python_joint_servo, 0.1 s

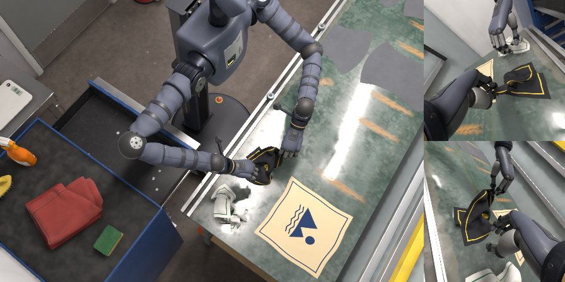R joints 6 98 -36 126 87 -18 -11, 398 -317 112, 9 7 -99, 76 64 11, 29, tips 15 25 124, 21 69 125, 4 69 125, -12 69 121, -28 71 109. L joints 59 8 -70 89 63 -59 -6, 484 -154 121, 3 -10 -99, -22 97 -10, 0, tips 14 -54 118, 23 -60 125, 4 -57 125, -12 -53 121, -27 -55 109. Torso joints 710. Base. Camera 573 -770 1581, -23 31 -92, 82 57 -2
right.servo_j([0.108, 1.715, -0.632, 2.205, 1.514, -0.313, -0.191])
right.gripper.move(0.029)
right.move_thumb(0.015, 0.025, 0.124)
right.move_index(0.021, 0.069, 0.125)
right.move_middle(0.004, 0.069, 0.125)
right.move_ring(-0.012, 0.069, 0.121)
right.move_little(-0.028, 0.071, 0.109)
left.servo_j([1.038, 0.145, -1.226, 1.549, 1.093, -1.038, -0.112])
left.gripper.move(0.000)
left.move_thumb(0.014, -0.054, 0.118)
left.move_index(0.023, -0.060, 0.125)
left.move_middle(0.004, -0.057, 0.125)
left.move_ring(-0.012, -0.053, 0.121)
left.move_little(-0.027, -0.055, 0.109)
torso.move(0.710)
base.move(0.000, 0.000, 0.000)

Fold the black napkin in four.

right.servo_j([0.117, 1.706, -0.623, 2.197, 1.503, -0.306, -0.166])
right.gripper.move(0.034)
right.move_thumb(0.015, 0.022, 0.124)
right.move_index(0.021, 0.071, 0.125)
right.move_middle(0.004, 0.071, 0.125)
right.move_ring(-0.012, 0.071, 0.121)
right.move_little(-0.028, 0.074, 0.109)
left.servo_j([1.055, 0.198, -1.203, 1.624, 1.079, -1.033, -0.037])
left.move_thumb(0.021, -0.077, 0.102)
left.move_index(0.020, -0.036, 0.115)
left.move_middle(0.005, -0.046, 0.119)
torso.move(0.711)
